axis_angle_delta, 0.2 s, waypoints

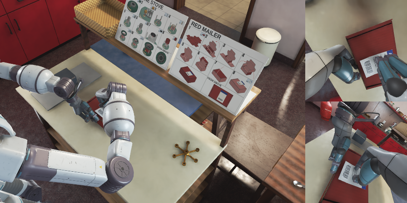R 617 -6 94, 1 1 -100, 10 100 1, 8, tips 18 38 153, 24 78 155, 9 54 93. L 531 -12 66, 21 -86 -47, 12 -45 88, 4, tips 21 -40 153, 24 -76 154, 9 -54 93. Base. Camera 84 -883 1302, 47 45 -76, 69 -73 0

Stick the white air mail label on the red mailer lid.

right position: -2.4 0.1 -0.6; rotation: 0.86 0.50 -0.06 0.5; gripper: 0.9; thumb: 0.5 0.0 0.1; index: -0.1 0.0 0.0; middle: 0.0 0.0 0.0
left position: 0.2 0.1 -0.2; rotation: 0.12 0.83 0.55 0.2; gripper: 0.4; thumb: 0.0 0.0 0.0; index: 0.0 0.0 0.0; middle: 0.0 0.0 -0.1
base: 0.0 0.0 0.0
